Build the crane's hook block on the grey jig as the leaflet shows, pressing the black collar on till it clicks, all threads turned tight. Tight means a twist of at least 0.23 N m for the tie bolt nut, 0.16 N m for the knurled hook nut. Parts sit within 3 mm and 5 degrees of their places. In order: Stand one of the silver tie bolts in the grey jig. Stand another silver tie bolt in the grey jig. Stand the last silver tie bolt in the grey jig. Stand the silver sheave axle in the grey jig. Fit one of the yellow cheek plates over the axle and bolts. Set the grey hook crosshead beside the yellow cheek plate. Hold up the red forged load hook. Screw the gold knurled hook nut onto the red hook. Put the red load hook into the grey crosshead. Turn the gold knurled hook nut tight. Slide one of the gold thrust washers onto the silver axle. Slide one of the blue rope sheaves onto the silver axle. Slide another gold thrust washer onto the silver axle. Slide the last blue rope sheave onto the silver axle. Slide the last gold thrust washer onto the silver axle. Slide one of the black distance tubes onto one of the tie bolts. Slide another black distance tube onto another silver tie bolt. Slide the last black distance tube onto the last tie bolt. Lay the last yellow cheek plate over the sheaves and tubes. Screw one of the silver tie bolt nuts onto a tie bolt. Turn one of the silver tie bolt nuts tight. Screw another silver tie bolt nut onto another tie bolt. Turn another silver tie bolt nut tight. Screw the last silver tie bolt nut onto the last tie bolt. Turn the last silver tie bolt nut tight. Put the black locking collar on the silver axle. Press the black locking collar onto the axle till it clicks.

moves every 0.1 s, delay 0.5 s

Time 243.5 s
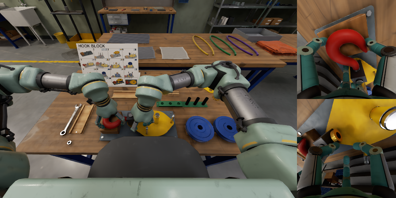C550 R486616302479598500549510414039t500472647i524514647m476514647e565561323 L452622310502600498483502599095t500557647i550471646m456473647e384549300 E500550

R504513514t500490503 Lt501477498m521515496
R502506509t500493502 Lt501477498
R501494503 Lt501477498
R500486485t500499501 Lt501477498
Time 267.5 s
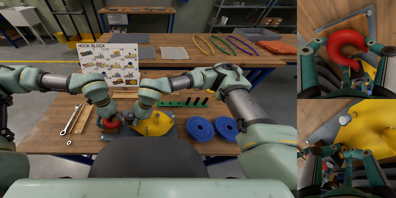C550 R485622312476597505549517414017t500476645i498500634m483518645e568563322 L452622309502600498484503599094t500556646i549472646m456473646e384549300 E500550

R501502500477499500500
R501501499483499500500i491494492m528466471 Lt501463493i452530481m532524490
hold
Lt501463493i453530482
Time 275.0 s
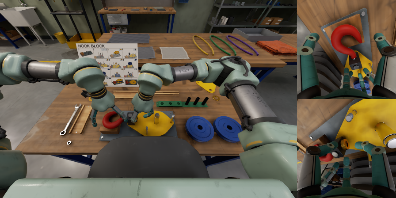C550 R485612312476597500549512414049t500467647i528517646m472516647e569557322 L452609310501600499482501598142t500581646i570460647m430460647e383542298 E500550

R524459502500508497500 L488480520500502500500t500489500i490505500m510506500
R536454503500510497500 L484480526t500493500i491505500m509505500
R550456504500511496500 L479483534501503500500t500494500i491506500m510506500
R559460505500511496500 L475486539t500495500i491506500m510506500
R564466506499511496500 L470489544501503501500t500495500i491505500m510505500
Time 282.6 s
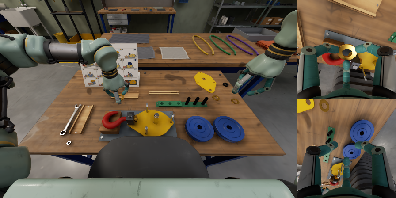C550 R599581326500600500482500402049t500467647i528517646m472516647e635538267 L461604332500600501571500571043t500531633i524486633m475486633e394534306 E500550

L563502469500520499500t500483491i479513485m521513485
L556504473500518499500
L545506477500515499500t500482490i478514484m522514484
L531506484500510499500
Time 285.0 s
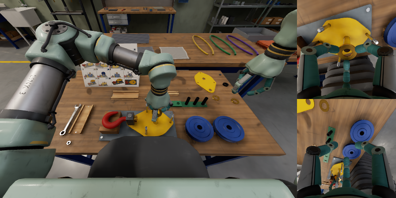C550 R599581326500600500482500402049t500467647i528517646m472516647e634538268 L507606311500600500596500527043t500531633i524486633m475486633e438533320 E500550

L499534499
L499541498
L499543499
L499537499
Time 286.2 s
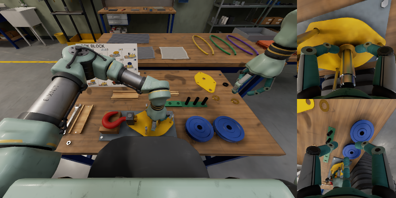C550 R599581326500600500482500402049t500467647i528517646m472516647e634538267 L507629311500600500596500527043t500531633i524487633m475486633e441549323 E500550

R502512488500495500500t500481500i517510500m483510500 L499496499t500501501i501500500m499500500
R502514487500494500500t500476500i522512500m478513500 L499495499t500502503i502499500m498499500
R502516487500494500500t500474500i523513500m476514500 L499489499t500503504i503498500m497498500
R503517487500494500500t500475500i524514500m476514500 L499480499t500505506i508495505m493496505
R503519486500494500500t500479500i520511499m481511499 L499463499t500501501i506496505
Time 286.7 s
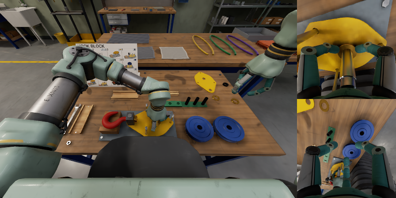C550 R599581326500600500483500402053t500465647i530518647m470517647e634538267 L507630311500600500596500527043t500531633i524487633m475486633e441549323 E500550

R503520486500493500500i512507499 L499448499t500500499
R503521486500493500500t500494499 L499441499t500500498m499499501
R503521486500493500500 L498442499
R503522486500493500500 L492453499500497500500
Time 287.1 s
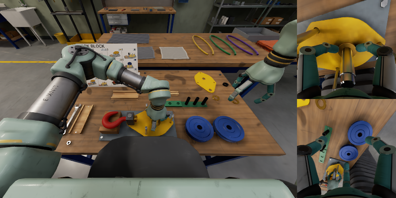C550 R600586322500600500489500401112t500435647i555532647m444532648e636541264 L507628311500600500596500527048t500534637i526485633m473485633e441549323 E500550

R502522486500492500500 L484463501500493500500t500501501
R502523486500492500500 L468470503500487501500
R502523486500492500500 L453471505500482500500
R501523486501493500500 L440473507500478500500
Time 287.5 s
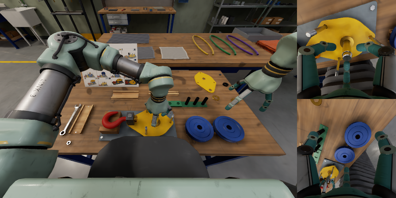C550 R601593318500600500496500400142t500418647i571541646m429541647e638545260 L507613311500600500596499527056t500535637i532482638m468482638e439539322 E500550

R501522487501493500500 L432474508500476500500
R501521487500493500500 L428477508500474500500
R501521488500493500500 L426479508500474500500
R501521488500493500500 L425482508500473500500
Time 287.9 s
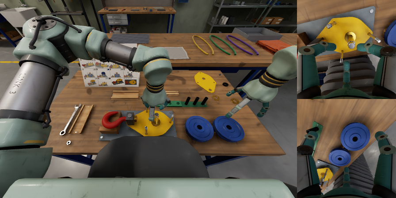C550 R602600314500600500504500400142t500418646i571541646m429541646e639548256 L501601312500600500594500535057t500536638i532482638m468482638e434530319 E500550

R501520489500493500500 L425483508499474501500
R501519489500494500500 L425485508499474501500
R500517490500494500500 L425485508500474501500
R500515490500495500500 L425486509500474500500
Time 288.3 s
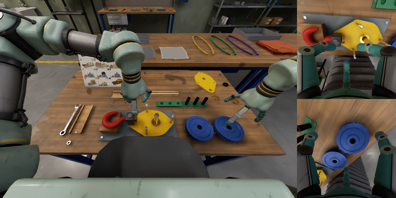C550 R603608310500600500512500401142t500418646i571541646m429541646e641552251 L481593315501600501582499558057t500536638i532482638m468482638e414526313 E500550

R500514491500495499500 L424487509500473500500
R500512492501496499500 L424488509500473500500
R500510493500497500500 L424489509500473501500
R500506495501498500500 L424490509500474501500
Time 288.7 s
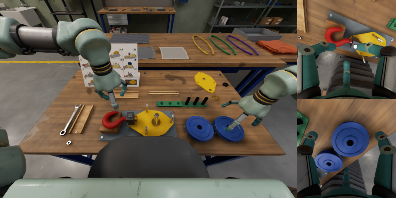C550 R604614307500600500519500402142t500418646i571541646m429541647e642554248 L458588317500600500562500578057t500536638i532482638m468482638e392526301 E500550

L424490509500474501500
L425491508500475501500e477506462
L428492508500475501500
L438494506500479501500
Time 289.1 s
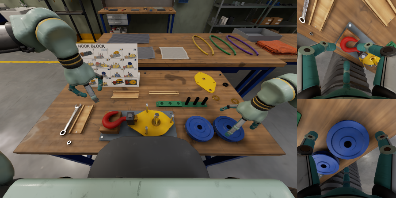C550 R604619305500600500525500403142t500418646i571541646m429541646e643555246 L435584321501600500537500593057t500536638i532482638m468482638e375528286 E500550

L451496505500483500500
L469498503500489500500
hold
hold
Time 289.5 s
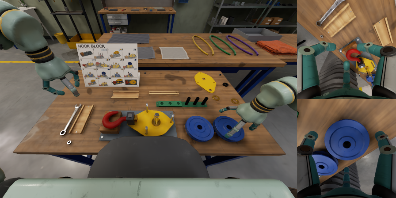C550 R605621304500600500526500403142t500418646i571541646m429541647e643556245 L411582324501600500509500600057t500536638i532482638m468482638e365531272 E500550

L499498499
hold
hold
R501507498
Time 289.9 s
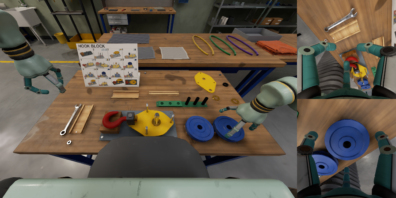C550 R605621304500600501526500403142t500418646i571541646m429541647e643556245 L396581325501600500491500600057t500536638i532482638m468482638e362533265 E500550

R501515498
R502523498
R501525498
R501522498
R500517499
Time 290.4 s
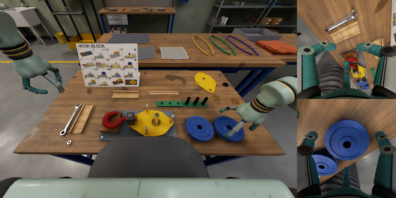C550 R605621304500600501526500403142t500418646i571541646m429541646e643556245 L395581325501600500490500600057t500536638i532482638m468482638e361533265 E500550

R500510499500500500500
hold
hold
Rt500506500i496498500m504498500
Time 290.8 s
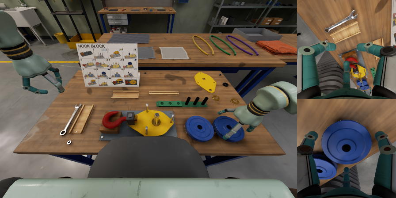C550 R605627304500600500526500403142t500418646i571541646m429541647e643557245 L395581326500600500490500600057t500536638i532482638m468482638e361533265 E500550

Rt500514500i489494500m511494500
Rt500513500i490494500m510494500
Rt500501501i496498500m500499500
Rt500513504i481488505m519487505
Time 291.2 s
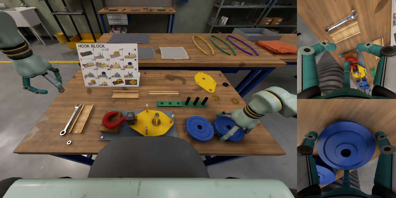C550 R605631304500600500526500403142t500418646i571541646m429541647e643557246 L395581325500600500490500600057t500536638i532482638m468482638e361533265 E500550

Rt500530504i460476502m542475502
Rt500545501i445467495m558466494
Rt500546500
Rm555466494
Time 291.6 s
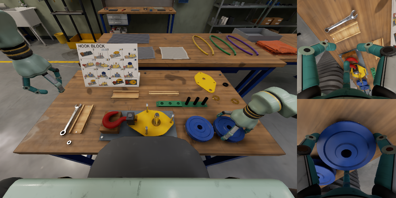C550 R605632304500600500526500403134t500426646i565538646m435538646e643557246 L395581325500600500490500600057t500536638i532482638m468482638e361533265 E500550

Rt500544500
Rm554464494
hold
hold
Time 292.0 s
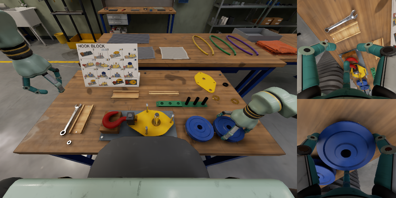C550 R605631304500600500526500403131t500425647i562536647m437538647e643557246 L395581325500600500490500600057t500536638i532482638m468482638e361533265 E500550

R499494499
R499488499500499500500
R497478500500497500500m553463494
R493468502500493500500
R483457506500489500500
R471451511500485500500e494484527
R458451516500482500500e490479543
R449456518500481500500i448467494e486475552
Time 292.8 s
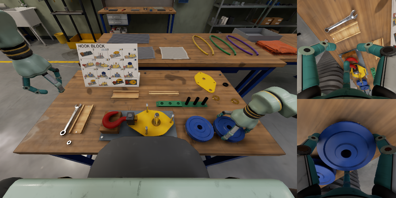C550 R605631304500600500526500403130t500425647i562537647m437538647e643557246 L395581325500600500490500600057t500536638i532482638m468482638e361533264 E500550

R442463518500481500500
R437469517500481500500m553462493
R434474516500481500500
R432478513500480500500
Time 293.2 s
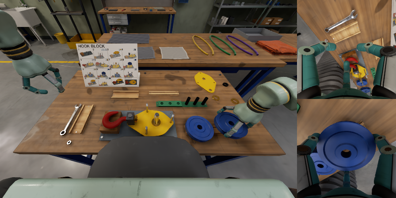C550 R601620305500600500535500406130t500425647i562537647m437537647e642555248 L395581325500600500490500600057t500536638i532482638m468482638e361533265 E500550

R431482511500480500500
R430485508500480500500
R429488506500481500500i449466495m553462494
R429490504500481501500
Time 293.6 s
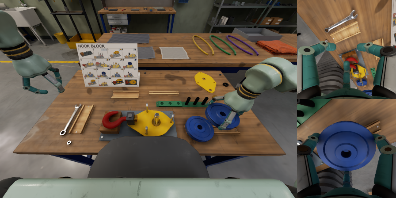C550 R584608311500600500554500416130t500425647i562536647m437537647e637547265 L395581325500600500490500600057t500536638i532482638m468482638e361533264 E500550

R429492500500481501500e443488553
R429494497500481501500e440489549
R429496494500481501500
R429498492500481501500
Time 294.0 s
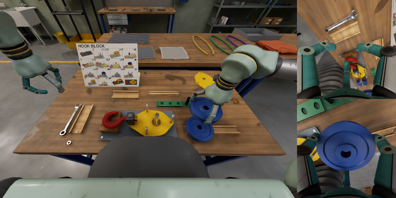C550 R563602315501600500570500429130t500425647i561536647m437537647e626541285 L395581325500600500490500600057t500536638i532482638m468482638e361533264 E500550

R432501489500481501500
R436503488500482501500i451466495
R447506488500484501500
R460508490500488500500
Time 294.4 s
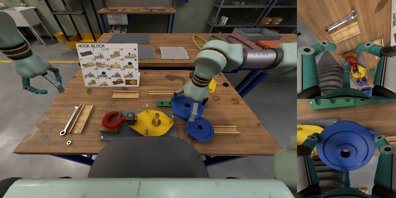C550 R541600316501600500584499445130t500424646i561536647m436536647e609537302 L395581325500600500490500600057t500536638i532482638m468482638e361533264 E500550

R477506493500492500500
R489503496
hold
hold
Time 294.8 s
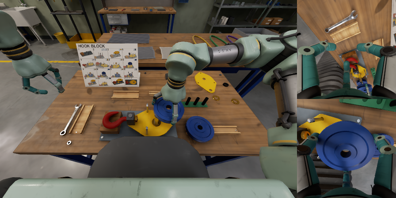C550 R519600314500600500593500464130t500424646i561536647m436536647e589536314 L395581325501600500490500600057t500536638i532482638m468482638e362533264 E500550

hold
Rt499545501i452467495m553462493
hold
hold
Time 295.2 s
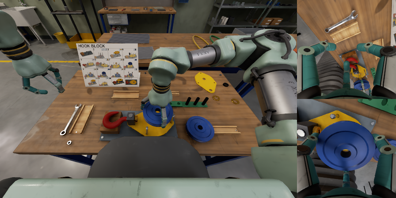C550 R509603311501600500597499474130t500424646i561535647m436536647e578537318 L396581325501600500490500600057t500536638i532482638m468482638e362533264 E500550

R502498499
R503498499
hold
Rt499545501i453467496
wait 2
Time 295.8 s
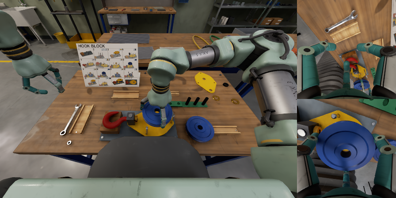C550 R508603311501600500597499474131t500424646i561535647m436536647e578537318 L396581325501600500490500600057t500536638i532482638m468482638e362533264 E500550

R501499499501500501500
R502500499
R502504499501500502500t499545501i454467496m552461494
R502507499
R502510499501500501500
R501511499
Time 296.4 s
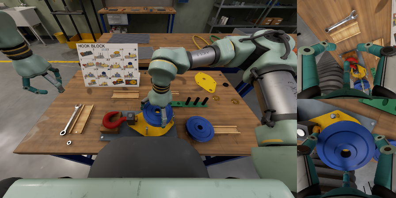C550 R509603311501600500597499474131t500424646i562535647m436536647e578537318 L396581325501600500490500600057t500536638i532482638m468482638e362533264 E500550

hold
R500504498
Rt499546501i455467496m552461493
hold
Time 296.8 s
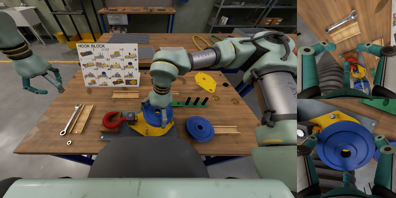C550 R509605311499600500597501474131t500424646i562535647m436536647e579538318 L396581325501600500490500600057t500536638i532482638m468482638e362533264 E500550

hold
R501511499
R501525499
R502537499
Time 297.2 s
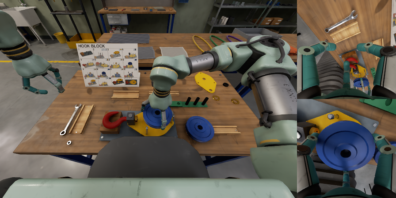C550 R509608311499600501597501474131t500424646i562535647m436536647e579541319 L396581325501600500490500600057t500536638i532482638m468482638e362533264 E500550

R501541499
R501535499t499546501i455469497
R501527499
R501516499
